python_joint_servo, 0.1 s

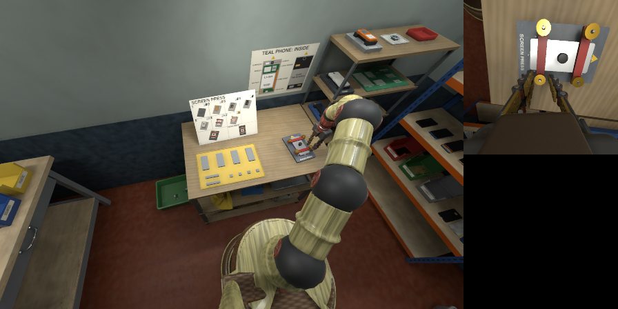R joints 34 48 23 64 0 45 -142, 627 -402 64, 0 0 -100, 95 31 0, 34. Torso joints 288. Base. Camera 49 178 967, 53 -6 -85, -11 -99 0
arm.servo_j([0.592, 0.831, 0.401, 1.115, -0.005, 0.790, -2.479])
arm.gripper.move(0.034)
torso.move(0.288)
base.move(0.000, 0.000, 0.000)

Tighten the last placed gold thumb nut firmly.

arm.servo_j([0.593, 0.828, 0.404, 1.118, -0.004, 0.787, -2.887])
